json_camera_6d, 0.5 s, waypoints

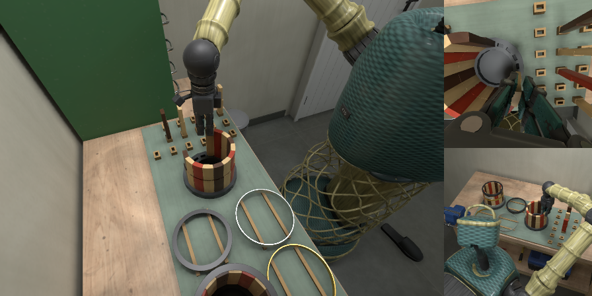R -53 -63 693, -2 65 76, 0 -76 65, 13. Base. Camera 653, 1 -65 -76
{"arm": {"position": [-0.053, -0.063, 0.693], "rotation": [-1.000, -0.009, -0.012, -0.001, -0.757, 0.654], "gripper": 0.013}, "base": [0.000, 0.000, 0.000]}

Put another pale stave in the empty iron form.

{"arm": {"position": [-0.053, -0.057, 0.700], "rotation": [-1.000, -0.010, -0.012, -0.001, -0.757, 0.653], "gripper": 0.007}, "base": [0.000, 0.000, 0.000]}
